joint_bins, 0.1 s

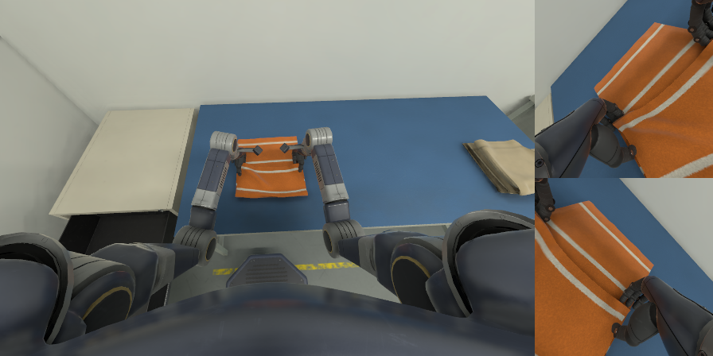R joints 1 24 -7 77 4 -79 -2, 531 -159 247, -26 -4 -97, 96 13 -26, 39, tips 15 20 124, 21 74 125, 4 74 125, -13 75 122, -28 76 110. L joints -14 25 0 76 -2 -79 6, 525 89 248, -26 4 -97, -96 14 26, 43, tips 15 -19 124, 21 -78 125, 5 -77 125, -13 -74 121, -28 -76 109. Torso joints 648. Base. Head -3 60. Camera 100 -4 904, 49 -2 -87, -5 -100 0

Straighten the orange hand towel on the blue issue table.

128 128 128 128 128 128 128 105 128 128 128 128 128 128 128 128 128 128 128 128 128 128 128 128 128 128 128 128 128 128 109 128 128 128 128 128 128 128 128 128 128 128 128 128 128 128 128 128 128 128 128 128
